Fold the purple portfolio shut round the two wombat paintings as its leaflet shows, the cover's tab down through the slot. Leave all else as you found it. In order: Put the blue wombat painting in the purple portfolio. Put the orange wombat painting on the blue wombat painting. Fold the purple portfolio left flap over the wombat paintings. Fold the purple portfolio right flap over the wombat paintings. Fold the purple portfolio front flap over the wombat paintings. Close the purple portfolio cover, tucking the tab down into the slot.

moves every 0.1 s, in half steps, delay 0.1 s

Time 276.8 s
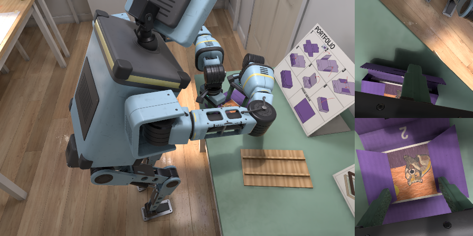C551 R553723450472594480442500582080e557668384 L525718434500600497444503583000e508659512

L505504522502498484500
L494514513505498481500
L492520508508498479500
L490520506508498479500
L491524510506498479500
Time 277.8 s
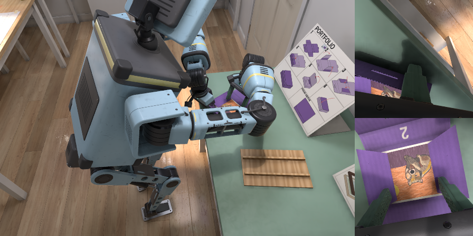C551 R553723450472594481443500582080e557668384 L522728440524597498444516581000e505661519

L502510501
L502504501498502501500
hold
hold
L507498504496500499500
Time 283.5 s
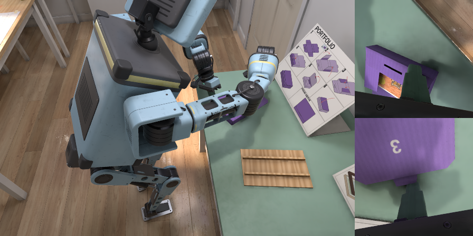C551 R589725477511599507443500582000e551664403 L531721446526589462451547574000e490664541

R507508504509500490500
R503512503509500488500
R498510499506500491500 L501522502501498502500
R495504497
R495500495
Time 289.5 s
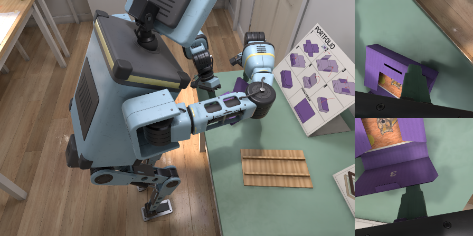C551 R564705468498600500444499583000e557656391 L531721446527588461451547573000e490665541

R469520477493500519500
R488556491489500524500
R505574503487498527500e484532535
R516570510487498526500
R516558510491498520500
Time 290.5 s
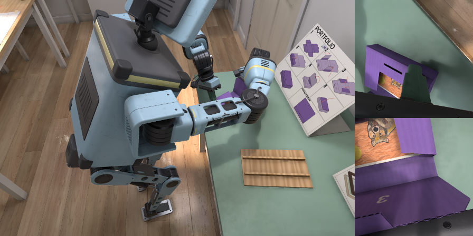C551 R563727467480598498444490582000e554668395 L531721446527588461451547573000e490665541

R502506501506500493500
hold
hold
R498502499
R497500497501500502500
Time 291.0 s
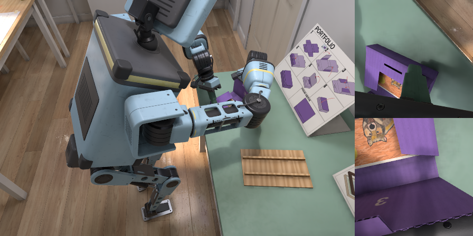C551 R563727467482598500444490582000e555669393 L531721446527588461450547573000e490665541

R495500497501500504500
R493498496500500506500
R491494494503498505500
R489488493507498504500
R486486490512500503500
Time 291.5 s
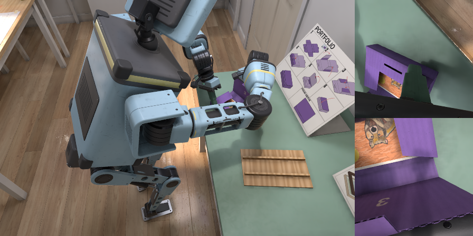C551 R562724466479598505445484582000e556669389 L531721446527588461451547573000e490665541

R484484490514500504500
R486486490514502504500
R486488490514502502500
R486488490516502500500
R488490491516502500500e505502456
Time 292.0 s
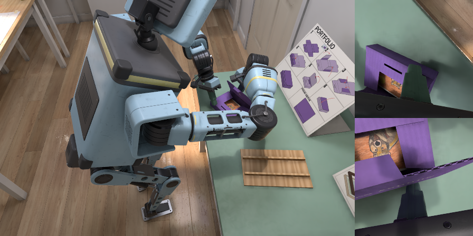C551 R558720464479596519446472579000e558671378 L531721446527588461451547573000e490665541

R495492495512502501500
hold
R499502502
hold
R500502500
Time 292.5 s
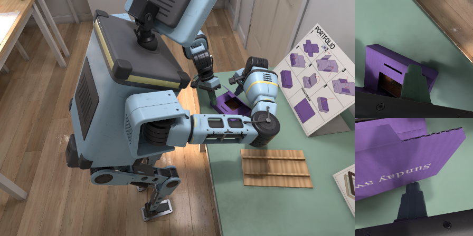C551 R557719463479595523447469579000e558671374 L531721446527588461451547573000e490665541

R501496498501500498500
R499492498503502495500
R495492497503502495500
R493496494503502497500
R492498492
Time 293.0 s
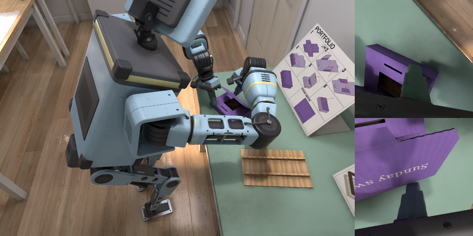C551 R556718462483595525447469579000e558670372 L531721446527588461451547573000e490665541

R490500491
R491500494
hold
hold
R500504500
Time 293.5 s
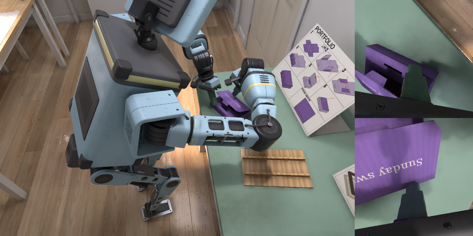C551 R554717461483595526447469579000e558670370 L531721446527588461451547573000e490665541

hold
R493500496
R487498493
R495500495
R506504502
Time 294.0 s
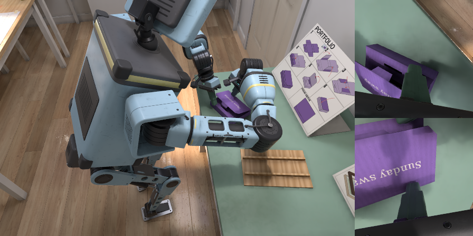C551 R553717460483595526447469579000e558670369 L531721446527588461451547573000e490665541

R507504504
hold
hold
R504504501
R503506503
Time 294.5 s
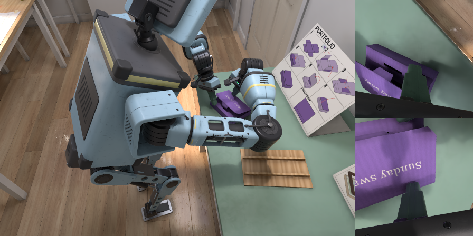C551 R554717461482595525447469579000e558671370 L531721446527588461451547573000e490665541

hold
hold
hold
R502504501
R502508501
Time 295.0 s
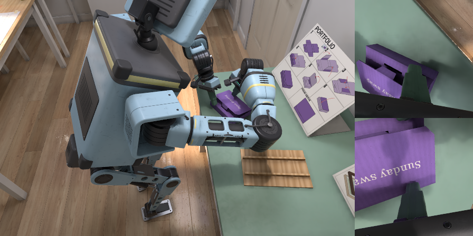C551 R554718461482595525447469579000e558671370 L531721446527588461451547573000e490665541

R500510500
R500512500
hold
hold
R502496501 L501510502
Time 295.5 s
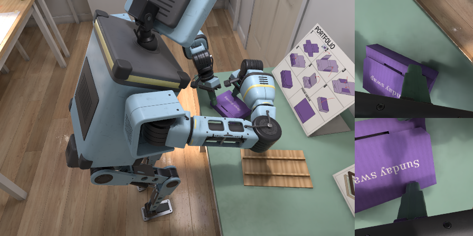C551 R554718461483595525447469579000e558671370 L531721446527588462451547573000e490665541

R502482499 L499494502
R511460490 L498468501
R520442480500500500523 L492436498502500501535e505460503
R532430467 L486414496e505442503
R543428455500500500540 L485406496500500500540e504438501
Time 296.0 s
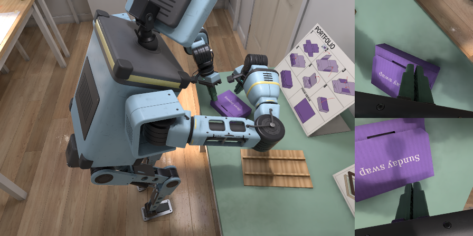C551 R558707456483595525447469579016e560666366 L529709446526589463450545574017e491657541

R549430449500500500531e505456458 L486416496500500500540
R549436449500500500540 L486434496500502500538
R545446454 L493462496
R534460464
R520478480 L500500500
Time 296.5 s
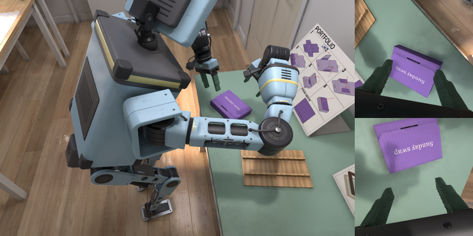C551 R569691444483595526446469579071e560657357 L527694445526589462450546574070e491648541

hold
R500500500
hold
hold
hold
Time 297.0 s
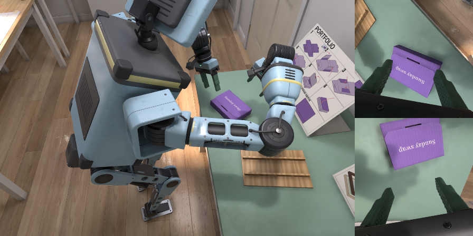C551 R570690443483595526446469579071e560657356 L527694446526589462450546574070e491648541

hold
hold
hold
hold
hold
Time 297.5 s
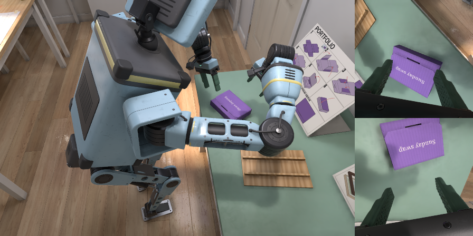C551 R570690443483595526446469579071e560657356 L527694446526589462450546574070e491648541

done
